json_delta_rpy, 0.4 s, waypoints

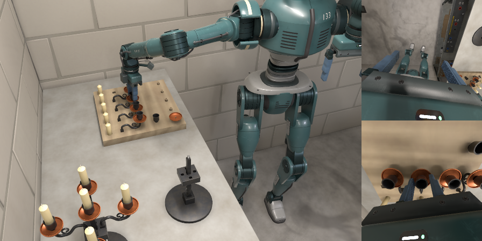R 1 -668 956, 2 -5 -100, 90 43 0, 38. L 417 -4 1257, 0 0 -100, 0 -100 0, 110. Base. Camera 1214 -563 1780, -77 7 -63, 10 99 -2

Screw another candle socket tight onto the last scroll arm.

{"right": {"position": {"x": -0.1, "y": 0.1, "z": -0.2}, "rotation": {"roll": 0.0, "pitch": 3.1, "yaw": 53.4}}, "left": {"position": {"x": -0.1, "y": -0.2, "z": 0.2}}}
